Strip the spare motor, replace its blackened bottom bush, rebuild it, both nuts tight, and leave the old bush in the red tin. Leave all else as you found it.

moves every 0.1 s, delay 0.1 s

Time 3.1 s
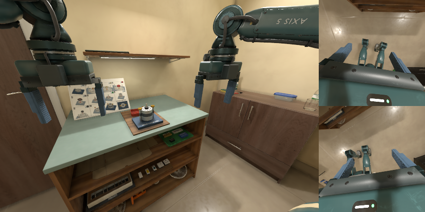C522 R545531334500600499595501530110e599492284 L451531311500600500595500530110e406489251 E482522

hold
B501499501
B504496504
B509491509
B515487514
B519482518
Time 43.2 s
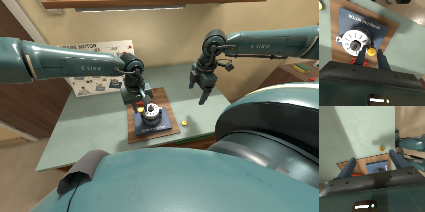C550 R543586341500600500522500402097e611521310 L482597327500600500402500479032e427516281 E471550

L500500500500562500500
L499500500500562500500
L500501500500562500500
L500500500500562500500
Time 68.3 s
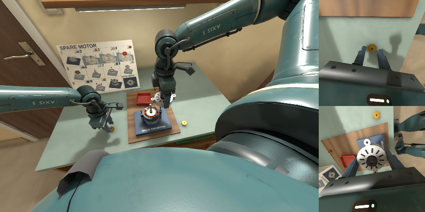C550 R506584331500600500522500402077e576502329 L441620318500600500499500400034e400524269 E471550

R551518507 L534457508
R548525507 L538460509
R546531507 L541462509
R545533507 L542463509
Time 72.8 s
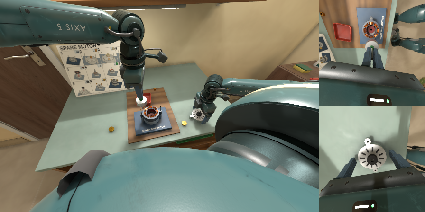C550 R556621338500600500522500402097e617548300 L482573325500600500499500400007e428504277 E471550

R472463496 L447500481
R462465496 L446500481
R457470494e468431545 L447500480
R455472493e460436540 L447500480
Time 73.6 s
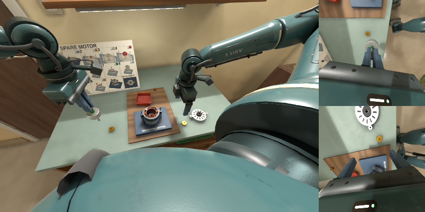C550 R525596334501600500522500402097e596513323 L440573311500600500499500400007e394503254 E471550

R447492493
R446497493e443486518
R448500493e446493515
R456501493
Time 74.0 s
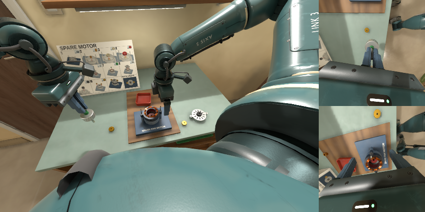C550 R503592331501600500522500402097e572502331 L437573309500600500499500400007e391504250 E471550

R466501495
R481500498
hold
hold
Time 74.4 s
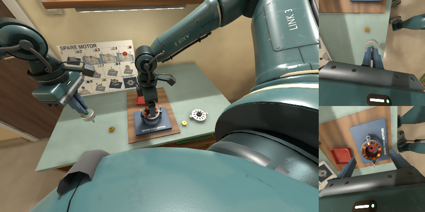C550 R492593329501600500522500402097e557501334 L437573309500600500499500400007e392504250 E471550

hold
hold
R500512500
R500523500
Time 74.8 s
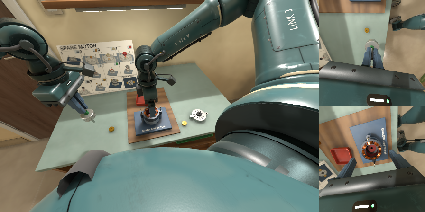C550 R491593329500600500522500402097e557501334 L437573310500600500499500400007e391504250 E471550

R500528500e492515508
R500525500e495518508
R500523500e497518508
R500519500e497515506
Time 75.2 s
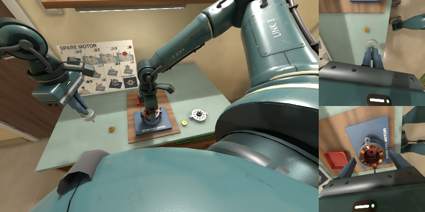C550 R492604329501600500522500402097e554506337 L437573309500600500499500400007e391504250 E471550

R500511500e499509504
R500504500
hold
R500500500500501500460
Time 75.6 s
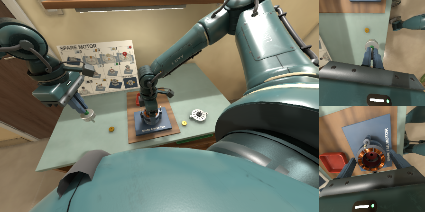C550 R491608329500600500522500402097e553511339 L437573310500600500499500400007e391504250 E471550

R500500500500500500460
R500500500500500500460
R500500500500500500460
R500500499500500500490
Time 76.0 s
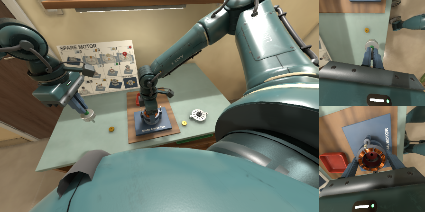C550 R491608329500600500521500402080e553511339 L437573309500600500499500400007e391504250 E471550

R500500499500500500490
R500500499500500500490
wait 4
R500485500
R501469500
R500456500
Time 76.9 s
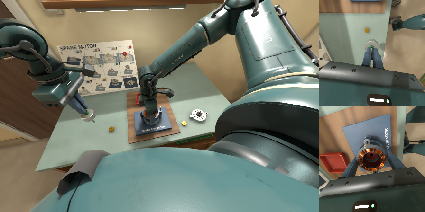C550 R492607329501600500522500402080e554510338 L437573309500600500499500400007e392504250 E471550

R502454501
R511465506e522490491
R521481513e530500494
R533494521e538508494
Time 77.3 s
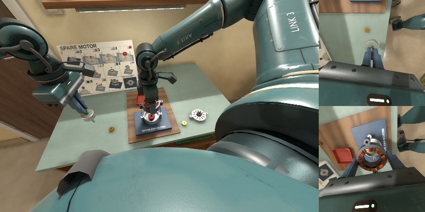C550 R492591329500600500522500402080e561503334 L437573309500600500499500400007e392504250 E471550

R541500528e544513492
R545505529
R545508530
R544513529
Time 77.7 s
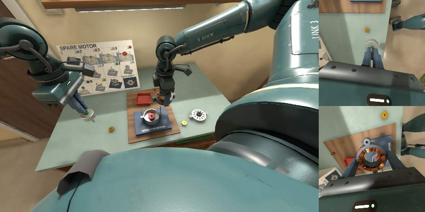C550 R509590340500600500522500402080e579508331 L437573309500600500499500400007e391504250 E471550

R543518528
R542522527e524514489
R541523527
R541524527
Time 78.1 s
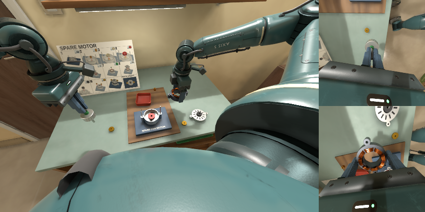C550 R527598352500600500522500402080e592515326 L437573309500600500499500400007e391504250 E471550

R540524527
R538525525500500499500
R533525521e502506500
R522529514e493501506
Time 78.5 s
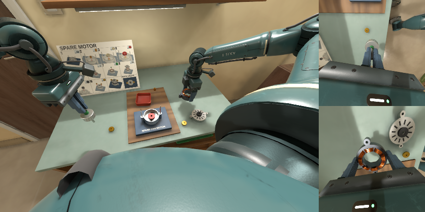C550 R543609363500600500522500402080e598521323 L437573309500600500499500400007e391504250 E471550

R510531507e485497511
R503527501500500500500e484499512
R500518500e487498509
R499508500
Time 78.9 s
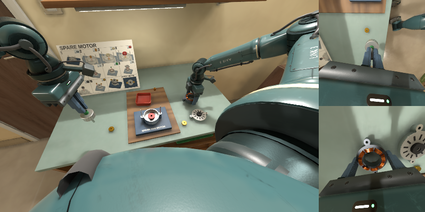C550 R550621367501600500522500402080e594521327 L437573309500600500499500400007e392504250 E471550

hold
R500500499
R500500499
L500499500
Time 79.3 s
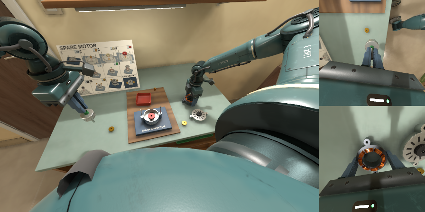C550 R550623367500600500522500402080e592521328 L437573310500600500499500400007e392504250 E471550

R500502499
R500498500
hold
R500498500
L500499499
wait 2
R500500500500500500518
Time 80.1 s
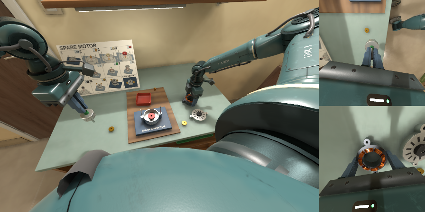C550 R550623367500600500521500402080e592521328 L437573309500600500499500400007e391504250 E471550

hold
hold
hold
R500497499
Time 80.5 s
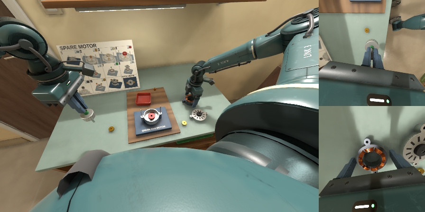C550 R550623367500600500522500402098e592521328 L437573309500600500499500400007e392504250 E471550

R498483498
R493470495
R481465488
R470466480500500500460
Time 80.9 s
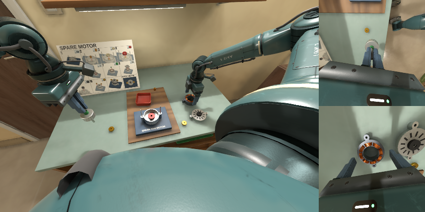C550 R547615366500600500522500402098e594518326 L437573309500600500499500400007e391504250 E471550

R463469475500500500460
R460472473500500500460
R458473472500500500460
R457474472500500500468
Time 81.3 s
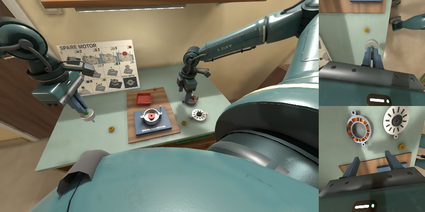C550 R532602356500600500521500402070e591510326 L437573309500600500499500400007e391504250 E471550

R457476472
R456480471e469482507
R454487470
R453494469e461493511
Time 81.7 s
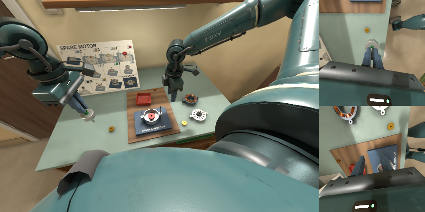C550 R514593344501600500521500402042e579501328 L437573310500600500499500400007e392504250 E471550

R454499470e462501512
R457503472e465509514
R468513479e469511513
R479523487e474514511
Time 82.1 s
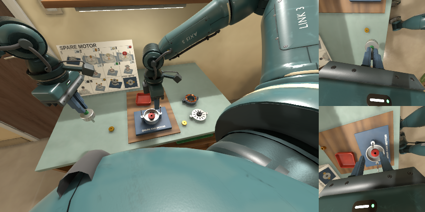C550 R495593331501600500522500402042e562500333 L437573309500600500499500400007e392504250 E471550

R490529495e484518510
R497528499e493521510
R500517500500500501500
R500506500
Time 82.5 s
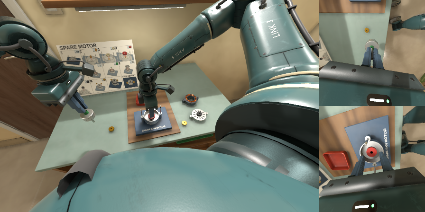C550 R492604329501600500521499402042e554507337 L437573309500600500499500400007e392504250 E471550

hold
hold
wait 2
R500499500e502501499 L500498500e501502499
Re504504498 Le501505498
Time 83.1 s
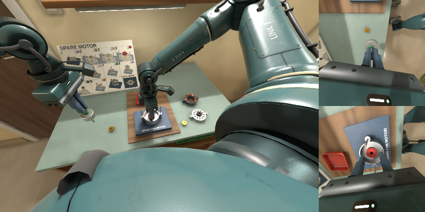C550 R491605329500600500521500402042e554508338 L437573309500600500499500400007e391504250 E471550

Re505506497 Le501507497
Re505507497 L500499500e501508497
R501500500e504507497 L500500500e501507498
Re503504498 Le501505499
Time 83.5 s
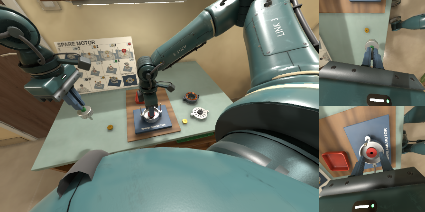C550 R491600329500600500521500402042e555506337 L437569309500600500499500400007e392502249 E471550

hold
L500499500
hold
hold
R499509500
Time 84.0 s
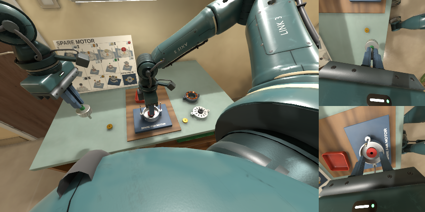C550 R492598329500600500521500402042e556505336 L437567310500600500499500400007e392501249 E471550

R499518500
R500521500
R500517500e496511505
R500510500
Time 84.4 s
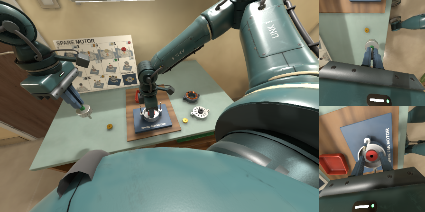C550 R492605329500600500521500402042e554507337 L437567309500600500499500400007e392501249 E471550

hold
hold
R500500500500500500460
R500500500500500500460
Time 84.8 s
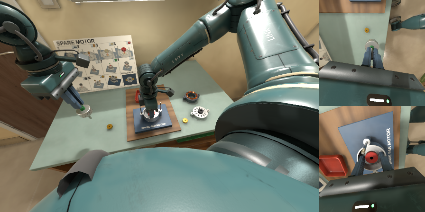C550 R491607329500600500521500402042e553510338 L437567309500600500499500400007e392501249 E471550

R500500500500500500462
hold
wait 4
R500484500
R501467500
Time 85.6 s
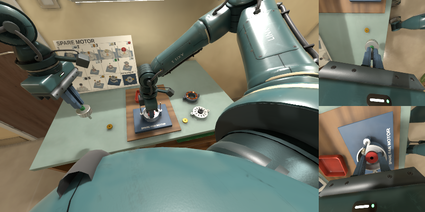C550 R491607329500600500521500402034e553510338 L437567309500600500499500400007e392501249 E471550

R503455500
R508456501e524484489
R522468506e535493490
R537483510e545503490
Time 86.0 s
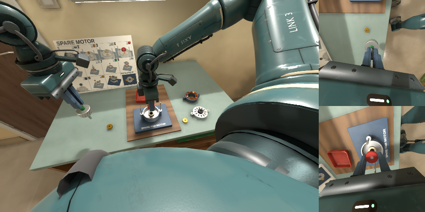C550 R493591330500600500521500402034e561502335 L437567310500600500499500400007e392501249 E471550

R548498513
R552510515
R549524514
R544535512
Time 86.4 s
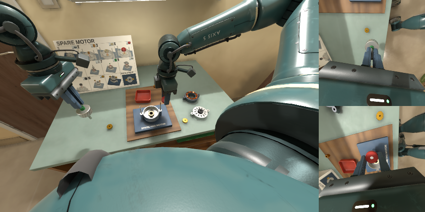C550 R511588335499600500521500402034e581506329 L437567310500600500499500400007e392501249 E471550

R539542510e531529491
R535545509e522524493
R524545507e505511500
R513544504e487499509
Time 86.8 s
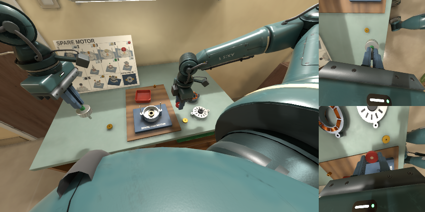C550 R527604339500600499521500402034e594517325 L437567309500600500499500400007e392501249 E471550

R505535502e481497512
R501523501e486497509
R500511500e492498505
hold
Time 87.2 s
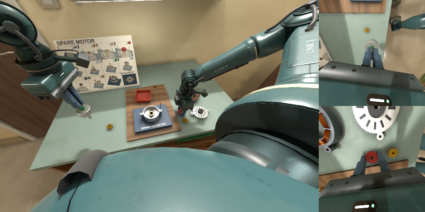C550 R531619340500600500521500402034e589517329 L437567309500600500499500400007e392501249 E471550

hold
hold
R500500500
hold
hold
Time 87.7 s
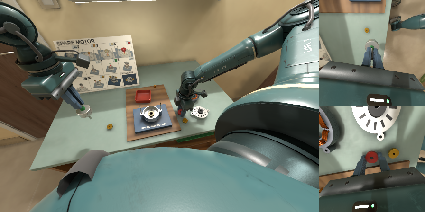C550 R531620340500600500521500402034e588517330 L437567309500600500499500400007e392501249 E471550

hold
R500500500500500500510
R500500500500500500508
hold
hold
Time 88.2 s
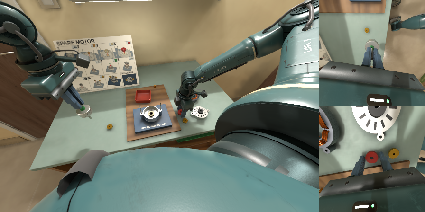C550 R531620340500600500521500402042e588517330 L437567309500600500499500400007e392501249 E471550

R500499500
R500489500
R500474499
R500459500
R500449500500500500497
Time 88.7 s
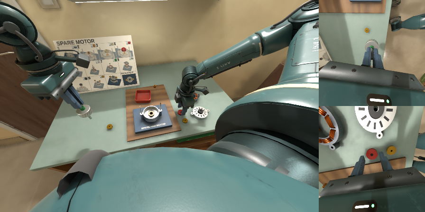C550 R531615340500600500521500402042e590515327 L437567309500600500499500400007e392501249 E471550

R500445500
R501444499
R501444500e513492484
R500445500e509491487
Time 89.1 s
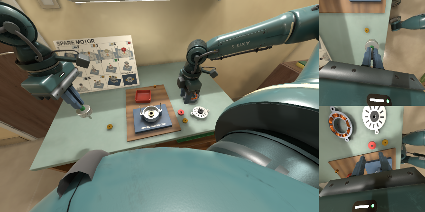C550 R531589340499600500521500402039e598510319 L437567310500600500499500400007e392501249 E471550

R500452500e504490490
R500462500e501490493
R500477500
hold
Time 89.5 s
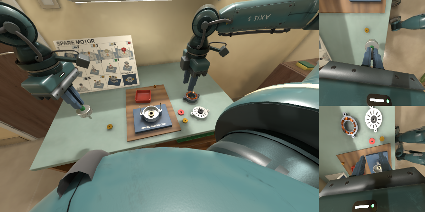C550 R531572340500600500522500402039e601507315 L437567309500600500499500400007e392501249 E471550

hold
hold
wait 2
R501500500500501500500
R503500501500502501500
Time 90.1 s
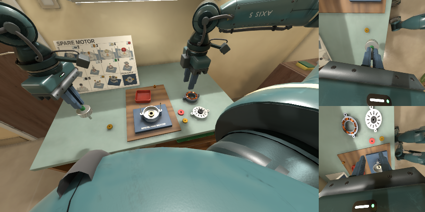C550 R531570340500600500522500402039e601506314 L437567309500600500499500400007e392501249 E471550

R505499501500503501500
R506499502500503501500e506502495
R507500502500504502500e506502493
R507500502499505503500e508504493
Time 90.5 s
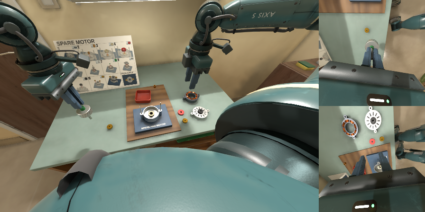C550 R533570341499600500518500402039e603508313 L437567309500600500499500400007e392501249 E471550

R508500502499506503500e509507493
R508501502499507503500e510509493
R508502501499507504500e511512492
R508502501498507505500e512513491
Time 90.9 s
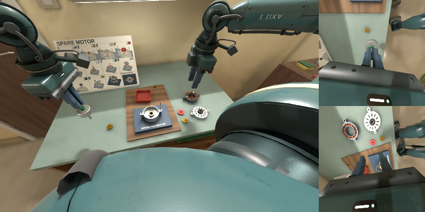C550 R535570342495600499511500401039e607510310 L437567310500600500499500400007e392502249 E471550

R507503500498507505500e511514492
R505504500498507506500e510517493
R502505499497507506500e510519494
R500506498496506507500e507520496
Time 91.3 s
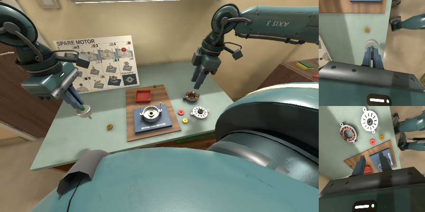C550 R539572342486599497499497400039e612517306 L437567310500600500499500400007e392502249 E471550

R497506498496505507500e507522497
R493506497496504508500e505522499
R490507496496503507500e503524502
R486507496495502507500e501525505
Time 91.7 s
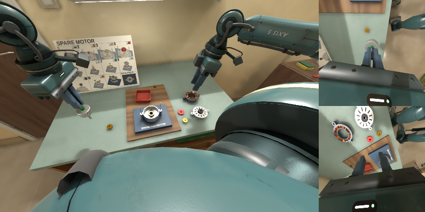C550 R537574341475597493492491401039e615526305 L437567309500600500499500400007e392501249 E471550

R483506495495501507500e497524509
R480505494495500507500e495525510
R477504494496498507500e492525514
R474503493496497506500e489519516
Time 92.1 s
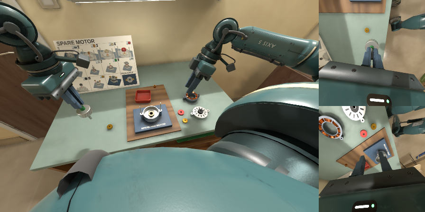C550 R532576339466593488491484402039e614536308 L437567309500600500499500400007e392501249 E471550

R472501492497495504500e486512519
R472499491497494503500e485509519
R473498490498494502500e482508520
R473498490499493501500e482504520
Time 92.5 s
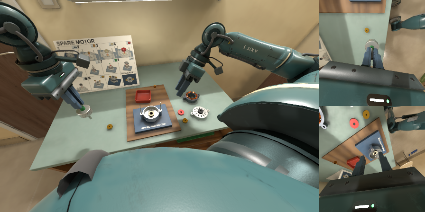C550 R519577336460590480499478402039e608543316 L437567309500600500499500400007e392501249 E471550

R474497490500492500500e479500521
R475496490500492499500e477496521
R478496490501493497500e477491520
R481496491503493496500e478487518
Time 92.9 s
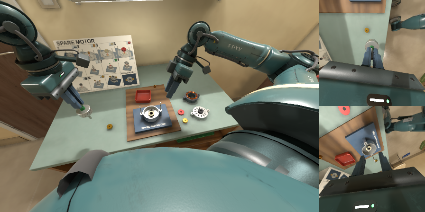C550 R510576332462589475509477403039e599543324 L437567310500600500499500400007e392501249 E471550

R484496492504493495500e480485516
R486496493504494495500e480482515
R489497495505495494500e481479512 Le501500500
R491497497506496493500e482477510
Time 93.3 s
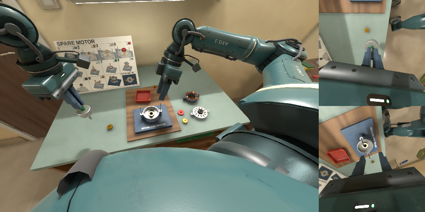C550 R502575328471592475517480404039e590537332 L437567310500600500499500400007e392502249 E471550

R494496499506496493500e482477508
R496496500506497493500e485475505
R498497501507498493500e487475503
R499497502507498493500e488477502
